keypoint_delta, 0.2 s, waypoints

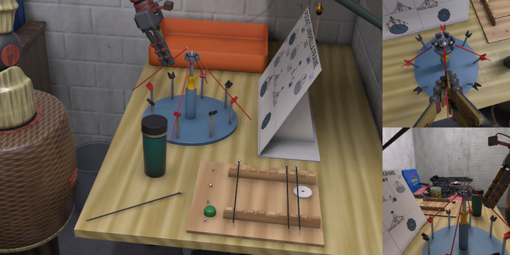R -57 766 1667, 39 91 -13, -32 0 -95, 1. Camera 1831, 1 52 85, 100 -2 0

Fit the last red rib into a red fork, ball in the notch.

R496507500500500496503500505
